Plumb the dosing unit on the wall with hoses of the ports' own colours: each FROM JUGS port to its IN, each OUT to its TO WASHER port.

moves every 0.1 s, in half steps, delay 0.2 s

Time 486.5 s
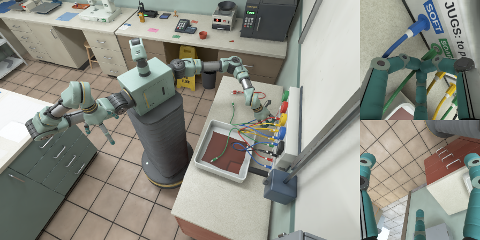C552 R400672375500600500600500507142t500418647i571541647m429541647e342650367 L622756430557579479574439472001t500509631i509498635m492499635e572697510

L516498496496500486500
L520496495494500479500
L527496493492498477500i483507488
L531498493491498481500
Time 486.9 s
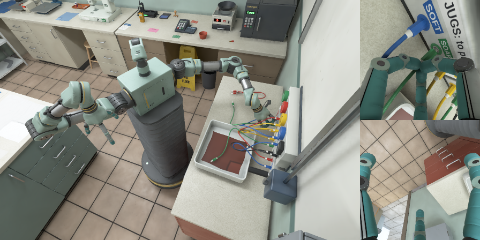C552 R400672375500600500600500507142t500418647i571541647m429541647e342650367 L622756430559578478573437473001t500509630i509498635m492498635e571697511

L534498491494498486500
L529498494496500491500
hold
Li483509488
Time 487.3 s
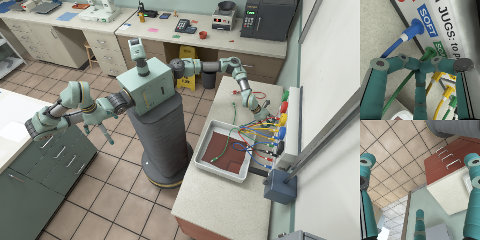C552 R400672375501600500600499508142t500418647i571541647m429541647e342650367 L624756430566571475567429476001t500508630i509496635m493497635e571699511

hold
hold
hold
hold
L504502499500500500500
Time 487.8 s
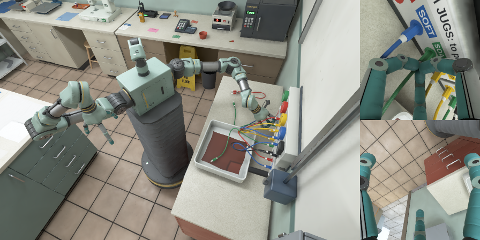C552 R399672375501600500600499507142t500418647i571541647m429541647e342650367 L624755430567570475565428476002t500507630i509495635m493496635e571700511

hold
hold
L507502498
hold
L504502499
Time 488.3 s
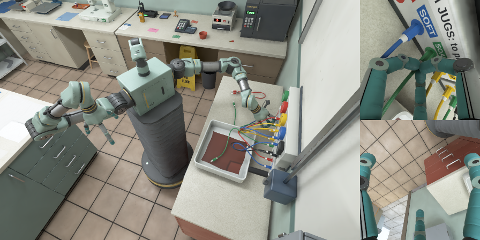C552 R400672375500600500600500507142t500418647i571541647m429541647e342650367 L624756430567570475566429475001t500508630i509496634m493497635e571699512

L498502501
L491502504
L491502504
hold
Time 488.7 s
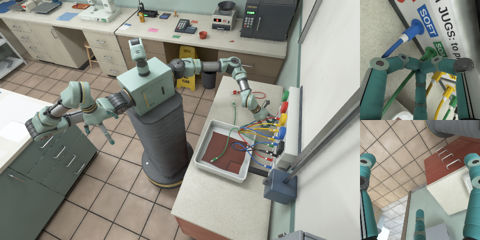C552 R400672375500600500600500507142t500418647i571541647m429541647e342650367 L624756430567570475566429476001t500509630i509497635m493498635e571700512

Lt500495497
hold
hold
L496498501
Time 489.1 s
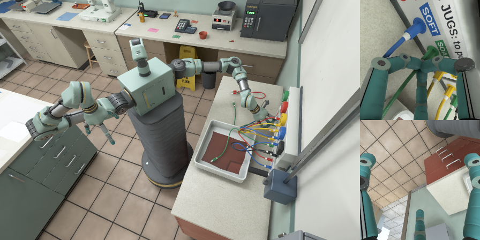C552 R401672375500600500600500507142t500418647i571541647m429541647e342650367 L623756430567570475565428476001t500509631i509499635m493499635e571700513

Lt500497498i487504490m513504490
Lt500504500i498498495m502498495
Lt500510502i507492497m492492497
Lt500511502i510491498m489490498
Li510490500m489489500
Lt500503500i508492500m491492500
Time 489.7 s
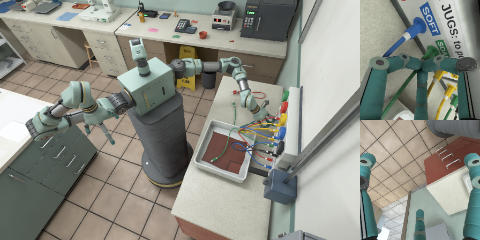C552 R401672375500600500600500507142t500418647i571541647m429541647e342650367 L623756430567570475565428476004t500512631i509499633m491500634e571700513

L499498502i506493501m494494500
hold
L500498500
L500498500i501498501m499500500
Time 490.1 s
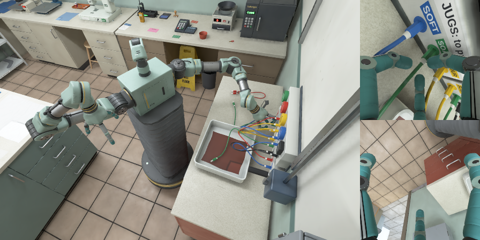C552 R400672375500600500600500507142t500418647i571541647m429541647e342650367 L623756430567570475565428476029t500521633i519488632m480487632e571700513

L502498501i501499501m501501500
Li500500501m501502500
L499496502m502503501
L497492503i499501501m502503501
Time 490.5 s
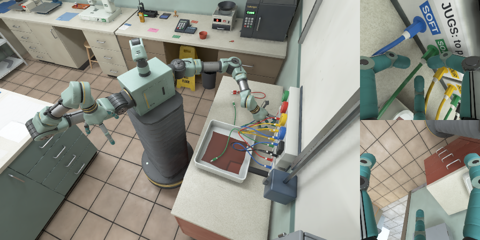C552 R401672375500600500600500507142t500418647i571541647m429541647e342650367 L623756430567570475565428475032t500521632i521487632m478486632e571700513

L493484504m503503500
L488476507i499502500
L478464510m502502500
L469454514
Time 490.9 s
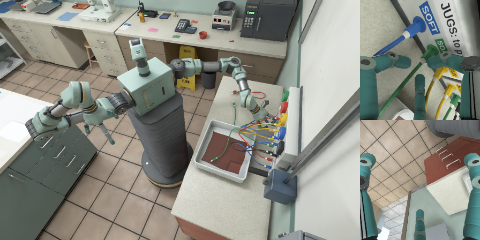C552 R400672375500600500600500507142t500418647i571541647m429541647e342650367 L623756430567570475565428475029t500521632i519488633m480489633e571699513

L459442517i499501500m501500500
L453432519m500499500
L453434518
L460444515
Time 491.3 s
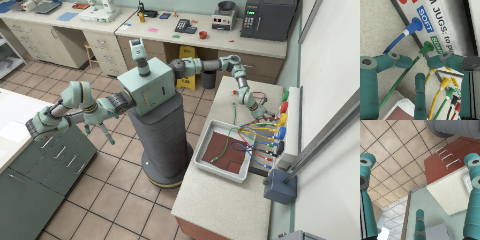C552 R401672375500600500600500507142t500418647i571541647m429541647e342650367 L619750432567570475565428476026t500521632i519489633m482490633e571697516

L472462511
Lm499500500
hold
hold
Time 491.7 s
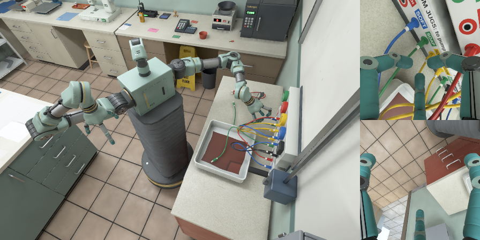C552 R400672375500600500600500507142t500418647i571541647m429541647e342650367 L613741434567570475565428476026t500521632i518490633m482489633e570694519

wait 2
Lm499500499
L496498505499498502500t500506500i505497500m494497499
L495502517497494503500t500512502i512493503m485492503
L491508537494486507500t500515508i517490511m477487512
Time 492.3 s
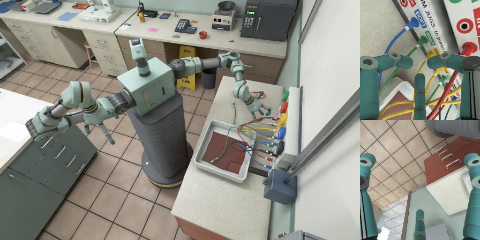C552 R401672375500600500600500507142t500418647i571541647m429541647e342650367 L612740434567570475565428476026t500521633i518489633m482489632e570693520

L485518566486472513500t500513510m478487512
L478526596480456519500m483490508
L472534623472438525500i502499501m496498503
L469536643469426528500t500501501m506503500
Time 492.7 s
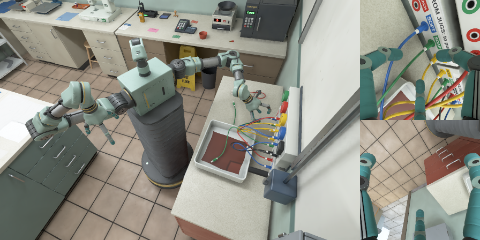C552 R401672375500600500600500507142t500418647i571541647m429541647e342650367 L610742440566572478570430485069t500538641i535480643m458476644e569693523

L467536655467416528500m509505499
L465532661467412526500t500502500m507504498
L465528663466408523500m504502499
L464524665469406520500
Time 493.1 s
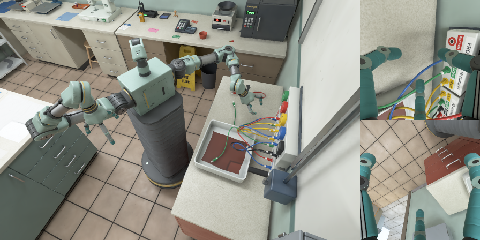C552 R401672375500600500600500507142t500418647i571541647m429541647e342650367 L606748463561578491577443527068t500540643i536479643m461478644e564692536

L464520665470406516500
L464520665473404513500
L464520665474404509500e432476582
L465522663477404506500e432480574
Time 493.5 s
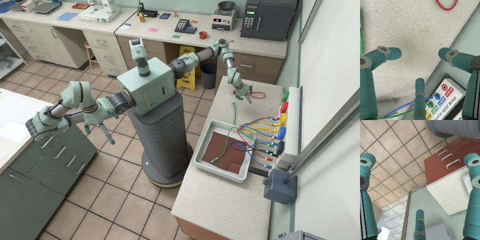C552 R401672375500600500600500507142t500418647i571541647m429541647e342650367 L600753490553584506557459571067t500541644i536479643m464479644e555689552

L465526663480406503500e430482569
L467530655484412499500e435480558
L469538641488424499500e442482550
L474544617490442497500
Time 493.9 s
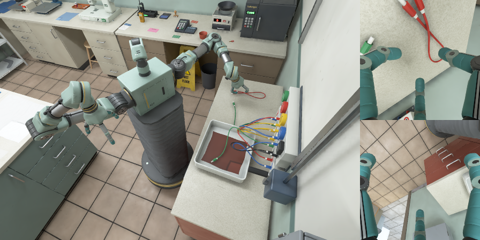C552 R401672375500600500600500507142t500418647i571541647m429541647e342650367 L594757516543588521513471595067t500541644i536479643m464479644e544685565

L480544584494462498500
L486542554499478498500
L492532527
L497522512
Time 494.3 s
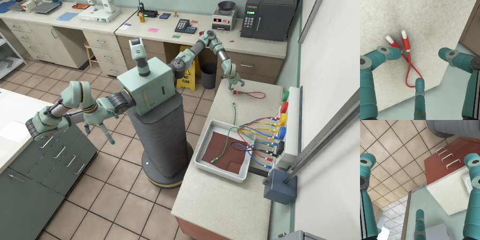C552 R401672375500600500600500507142t500418647i571541647m429541647e342650367 L590764535537589529482476596067t500541644i536479643m464479644e535682572

L499512504500500500500
hold
hold
hold
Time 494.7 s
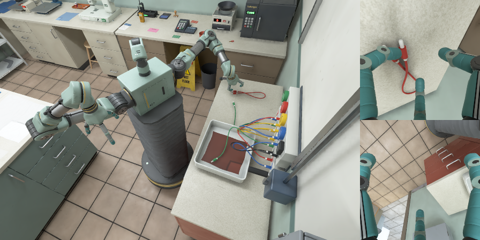C552 R401672375500600500600500507142t500418647i571541647m429541647e342650367 L590768537536588530480476595067t500541644i536479643m464479644e535682572

L498506501
L498514499
L498526499
L499530502498500499500
L504526507
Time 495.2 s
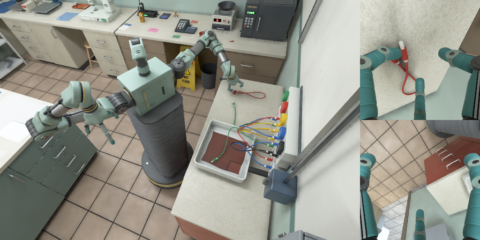C552 R401672375500600500600500507142t500418647i571541647m429541647e342650367 L590769537536588530480476595067t500541644i536479643m464479644e536683571

L508518515
L514508525
L518504532e492504506
L522500540e490504507
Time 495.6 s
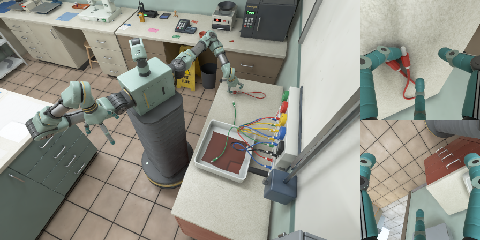C552 R401672375500600500600500507142t500418647i571541647m429541647e342650367 L590773537536589529480477595067t500541644i536479643m464479644e537683570

L524498540e486504511
L525496543
L525496543
L523496542
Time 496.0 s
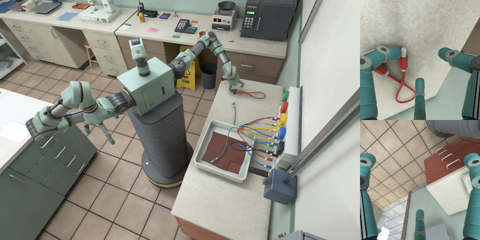C552 R401672375500600500600500507142t500418647i571541647m429541647e342650367 L594775543536589529480477595067t500541644i536479643m464479644e536683572

L520492539
L513476527
L507462512
L499450502
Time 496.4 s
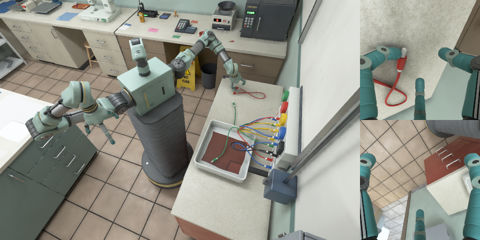C552 R401672375500600500600500507142t500418647i571541647m429541647e342650367 L598774550536589529480477595067t500541644i536479643m464479644e534683573

L495448496e482492511
L495460496
hold
hold
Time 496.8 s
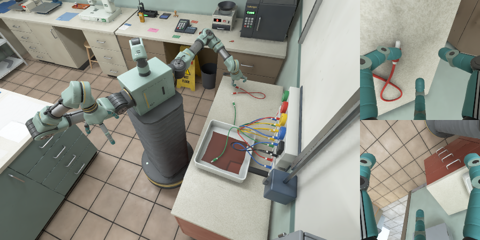C552 R401672375500600500600500507142t500418647i571541647m429541647e342650367 L599768551536589529480477595067t500541644i536479643m464479644e531681574

hold
hold
L499498498501496502500t500497497i496502495m504502495
L500498494504494507500t500492493i490506489m511506489
L503498488508486517500t500489490i490506491m510506490
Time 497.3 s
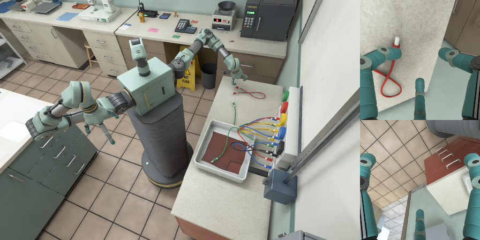C552 R401672375500600500600500507142t500418647i571541647m429541647e342650367 L599765551536589529480477595067t500541644i536479643m464479644e530681575

L507498483512482524500t500490492i491505494m509505494
L509498476513474533500i492505498m508505498
L510500472518470539500i495503499m505503499
L511500470519466543500t500497500i496503500m505503500
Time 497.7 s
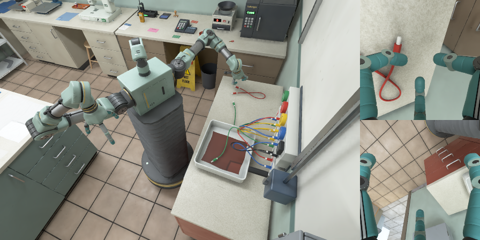C552 R400672375500600500600500507142t500418647i571541647m429541647e342650367 L599765549528590534476472593043t500530634i525486633m475485633e536681572

L511504470521466544500t500495500
L508510473519468541500t500497500i499500500m500500499
L506516479518472537500t500496499i497502498m503502498
L502522486515478527500t500498500i499500500m500501500
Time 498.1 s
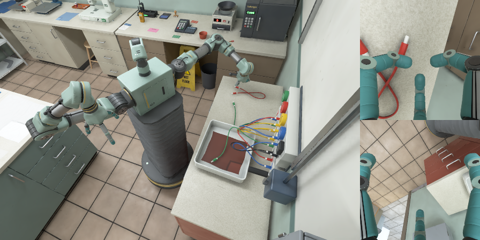C552 R401672375500600500600500507142t500418647i571541647m429541647e342650367 L600766545501589545468457585030t500525633i519489633m481489633e549686559

L500526492511484518500t500499499i497502499m503502499
L499524496507492510500t500496498i493504497m507504497
L498518499t500499501i501499501m499499501
L498510499t500500501
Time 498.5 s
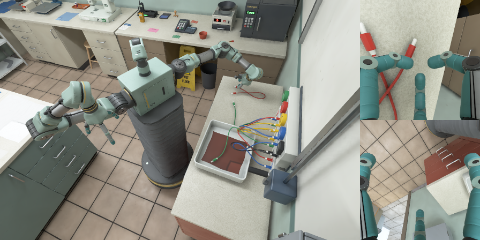C552 R401672375500600500600500507142t500418647i571541647m429541647e342650367 L601769543479583551466444576025t500522632i517490632m483490632e558693547

hold
hold
hold
hold
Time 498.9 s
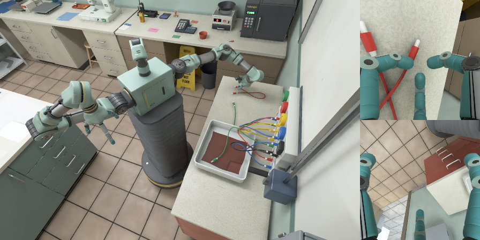C552 R401672375500600500600500507142t500418647i571541647m429541647e342650367 L601772542476582552466442574025t500521633i517490633m482490632e560694544

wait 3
L496496499
hold
hold
L498496501
hold
hold
L498498501500492500500t500499499i499501499m501501499
L498500499500482500500t500496498i495503497m505503497
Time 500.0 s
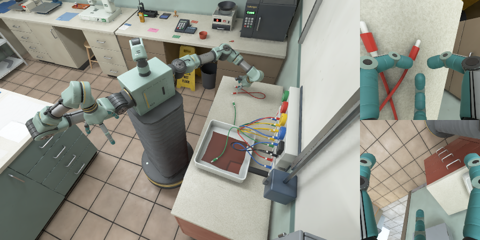C552 R401672375500600500600500507142t500418647i571541647m429541647e342650367 L601772542476582552466442574026t500521633i518489633m482490633e560694545

L500504500500466500500t500499499i499501499m501501499
L500506500498452499500t500497499i496502498m504502498
L501508502498442499500t500495498i493504496m507504496
L501508502498440499500t500493497i491505495m509505495
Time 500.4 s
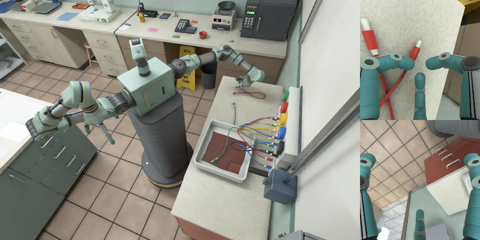C552 R401672375500600500600500507142t500418647i571541647m429541647e342650367 L601773542472582550460442571020t500519631i515491631m484491631e561695543

L499508502500450500500t500502502i502499502m498499502
L498504501500462500500t500500501i500500502m500500502
Lt500503503i505497505m495497505
L498498499
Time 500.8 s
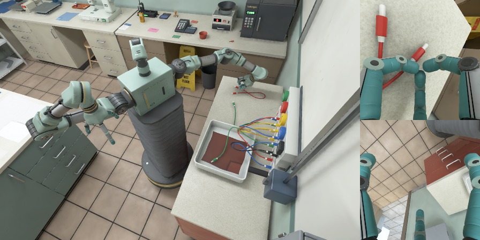C552 R401672375500600500600500507142t500418647i571541647m429541647e342650367 L601774542458582539440443556008t500514630i509495628m490495628e563698538

hold
hold
hold
hold
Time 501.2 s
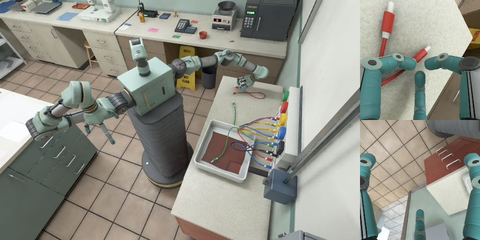C552 R401672375500600500600500507142t500418647i571541647m429541647e342650367 L601775542454582535435443550017t500517632i514492633m486492633e564700536

L498500501
L498504501
L496510501
L496512501
L496512501
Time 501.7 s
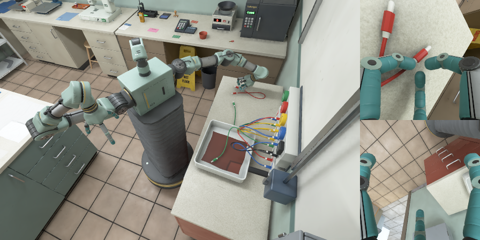C552 R401672375500600500600500507142t500418647i571541647m429541647e342650367 L601775542455582535435443550017t500517633i514492633m486492633e564700536

L498512499
L498510499
L498510499
L498510501
